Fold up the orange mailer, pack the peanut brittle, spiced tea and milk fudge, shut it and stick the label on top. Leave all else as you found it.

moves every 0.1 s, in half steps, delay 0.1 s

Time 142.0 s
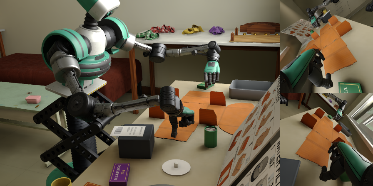C520 R528641512506599511546488588030t516516607i516579607m506543575r490540566l479539560e443611515 L579641630496599488531512594031t516485607i516421607m506457575r490460566l479461560e518605694

R498528500 L500530500
R500514500 L498514500
hold
hold
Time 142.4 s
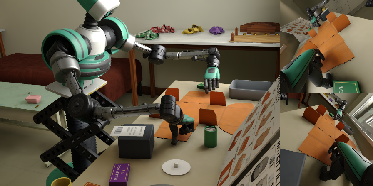C520 R528647512506599511546488588030t516516607i516579607m506543575r490540566l479539560e442613516 L579647630497599488531512594031t515485607i516421607m506457575r490460566l479461560e518607693

Lt501500500
hold
R502504508t499499500 L498504494t502500500
R504504514 L496504488
R505504516 L494502486
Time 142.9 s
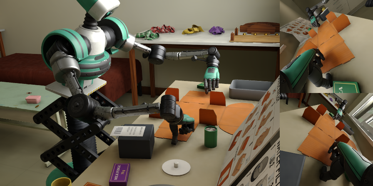C520 R529647513506599510546488588031t515515607i516579607m506543575r490540566l479539560e442613516 L578647629497599489531512594031t516485607i516421607m506457575r490460566l479461560e518607693

R504504514 L494502486
R504504514 L496504488e502498500
R504502512 L496502488
R504496512t501501500 L496496490t500499500
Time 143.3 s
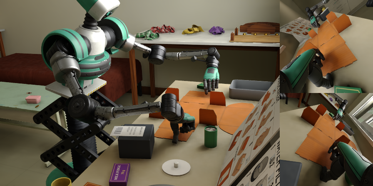C520 R530647515506599510547488588033t515514608i516579607m506543575r490540566l479539560e443613516 L578647627497599489530511595032t517486607i516421607m506457575r490460566l479461560e518607693

R504490512 L496490490
R504482512t501503499 L496482490t499497499
R504474514t501504498 L494472488t499496498
R507466518t500506497 L491464484t499495498
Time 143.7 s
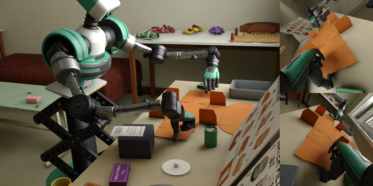C520 R530645516505599510547488588034t516512609i516579607m506543575r490540566l479539560e443613516 L578645627497599489530511595034t517488609i516421607m506457575r490460566l479461560e518607693

R509462522504500498500 L489462478496502502500t499494497
R511460528508500496500t500507497 L487460472492502504500
R515462536510500496500t500508496 L483462467490500504500t500493496
R517466541514498494500t500509496 L481466459486500504500t500492496
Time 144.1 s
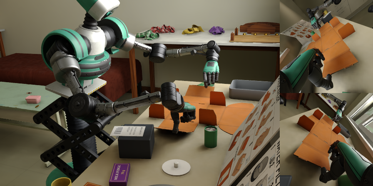C520 R531635518508599513547485587034t516512608i516579607m506543575r490540566l479539560e444612516 L576635624496599486530515594033t515487608i516421607m506457575r490460566l479461560e519605693

R520472547516498493500 L480472453484502507500t500492497
R522484551518498493500t500506497e506510510 L480484449484502509500
R524494549518500495500 L480492451484502509500t501498499
R523502545516500493500t501499500 L480500453484502509500t501501500
